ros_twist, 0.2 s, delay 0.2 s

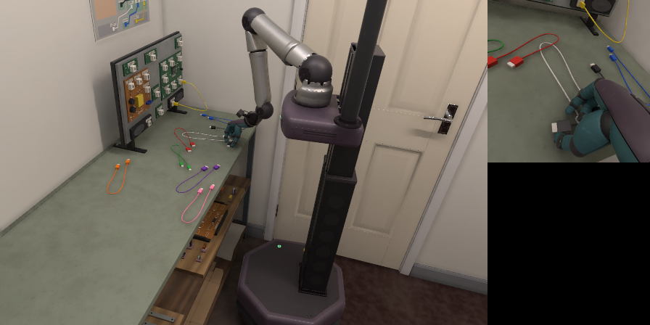R 376 -168 866, 25 22 -94, 73 -68 3, 20, tips 15 22 125, 15 70 125, 6 44 74, -10 40 66, -21 40 59. Base. Camera 144 1252 1667, 9 -84 -53, -99 -15 7

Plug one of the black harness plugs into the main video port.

twist: {linear: {x: 0.006, y: 0.002, z: 0.078}, angular: {x: -0.02, y: -0.03, z: 0.04}}
gripper: {position: 0.020}
thumb: {thumb_x: -0.002, thumb_y: 0.010, thumb_z: 0.000}
index: {index_x: 0.000, index_y: 0.000, index_z: 0.000}
middle: {middle_x: 0.000, middle_y: 0.000, middle_z: 0.000}
ring: {ring_x: 0.000, ring_y: 0.000, ring_z: 0.000}
little: {little_x: 0.000, little_y: 0.000, little_z: 0.000}
cmd_vel: {linear: {x: 0.000, y: 0.000}, angular: {z: 0.00}}
